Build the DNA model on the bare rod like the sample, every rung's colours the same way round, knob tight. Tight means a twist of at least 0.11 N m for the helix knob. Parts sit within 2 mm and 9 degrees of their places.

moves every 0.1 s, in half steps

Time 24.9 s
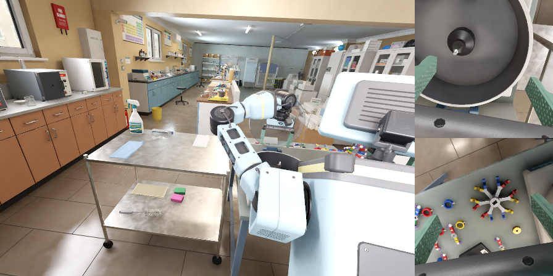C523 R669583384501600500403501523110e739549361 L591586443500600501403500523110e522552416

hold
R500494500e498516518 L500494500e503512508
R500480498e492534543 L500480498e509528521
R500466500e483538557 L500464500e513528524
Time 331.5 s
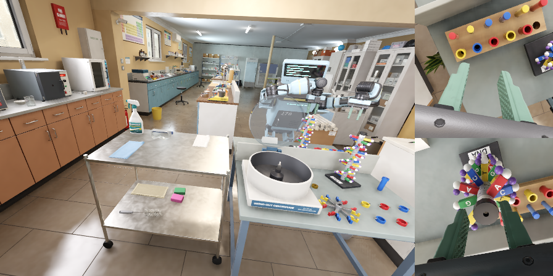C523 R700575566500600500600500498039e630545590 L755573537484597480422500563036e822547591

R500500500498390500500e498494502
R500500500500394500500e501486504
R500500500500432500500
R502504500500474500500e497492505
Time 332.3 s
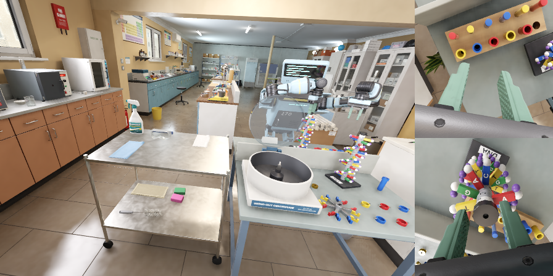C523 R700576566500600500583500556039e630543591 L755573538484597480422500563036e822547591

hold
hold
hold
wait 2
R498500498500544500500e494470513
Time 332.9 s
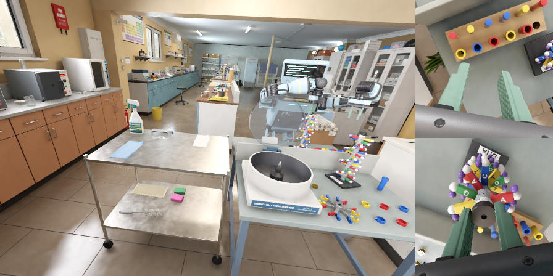C523 R700576567500600500583500556027e630543591 L755573538484597480422501563036e822547591

R498500498500588500500
R498500498502606500500e494466515
R496500499502606500500
R496500499502606500500
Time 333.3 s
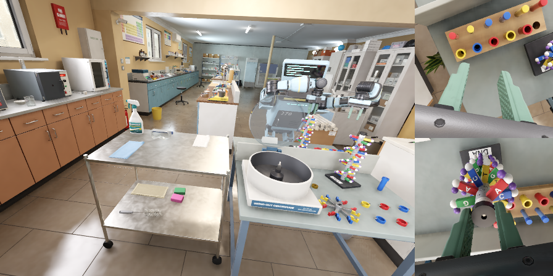C523 R700576567500600500600500491027e629536594 L755573538484597480422500563036e822546591

R498500498502602500500
R498500498502578500500
R498500498502552500500
R498500498500540500500e499486508
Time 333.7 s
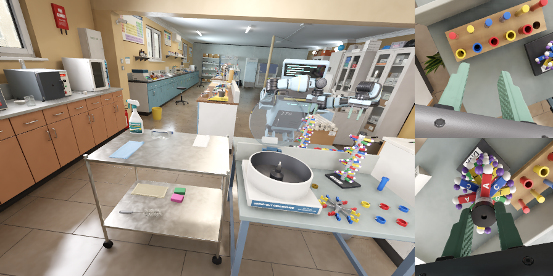C523 R700576567500600500581500441027e629533595 L755573538484597480422500563036e822547591

R498500498500536500500
R496498499500536500500e500500500
R496498499500540500500
R498498498502564500500
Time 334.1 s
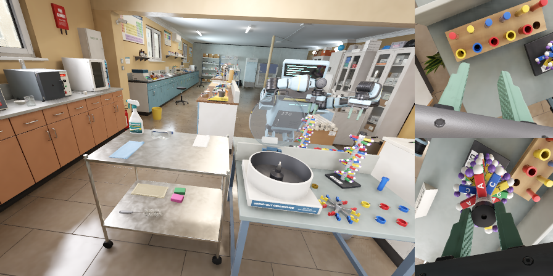C523 R700576567500600500560500420027e628532596 L755573537484597480422500563036e822547591

R498500498502586500500
R498498498502576502500
R498498498502552502500
R498498498500538500500
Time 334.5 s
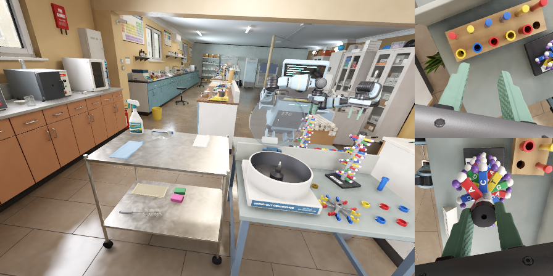C523 R700576566500600500513500401027e629529597 L755573537484597480422500563036e822547591

R496498501500536500500e499484508
R496498499500536500500
R498498498502540500500
R498498500502564502500
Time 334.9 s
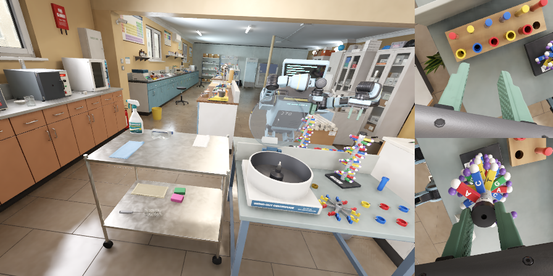C523 R700576567501600500490500400027e629527598 L755573537484597480422500563036e822546591

R498498500502592502500
R498498500502604500500
R498498500502606500500
R498498500504606499500e503496504
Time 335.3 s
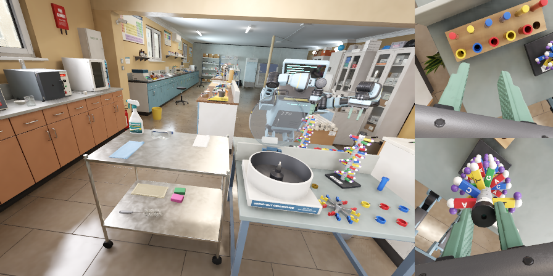C523 R700576566500600499425500433027e630522601 L755573537484597480422500563036e822547591

R498498500504606499500e500502500
R498498500504606499500e498504498
R498498500502606500500e498500500
R498498500502606500500e498500500
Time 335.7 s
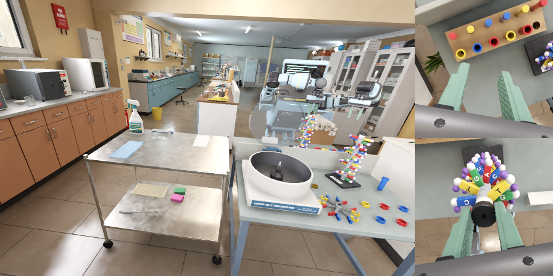C523 R700576566500600499400500505027e630522601 L755573537484597480422500563036e822547591

R498498500502606500500e498504498
R498498500502606500500e498502500
R498498500502600498500e498500500
R500498500502576498500e497504496
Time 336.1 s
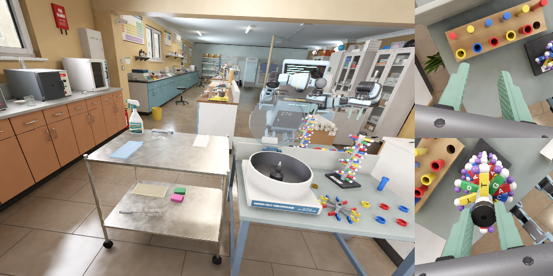C523 R700576566500600499431500573027e630522601 L755573537484597480422500563036e822547591

R500498500502550498500
R500498500502536498500
R500498500502534500500
R500498500500534500500
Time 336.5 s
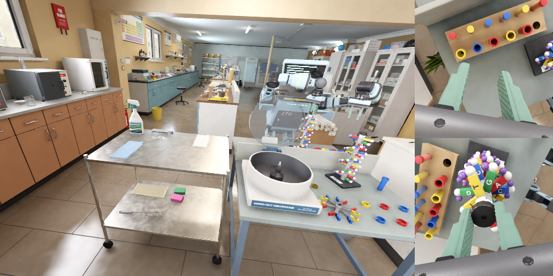C523 R700576566500600500458500591027e630522601 L755573537484597480422501563036e822547591

R500498500500532500512
R500498500502522500500
hold
hold
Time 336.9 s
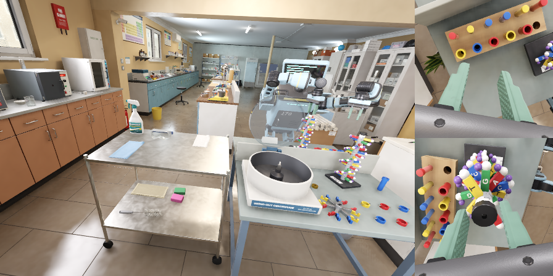C523 R700576566500600500474500596039e631521602 L755573537484597480422500563036e822547591

R500500500500494500500
R500500500498458500500e489530481
R498500500498414500500
R498502498500392500500
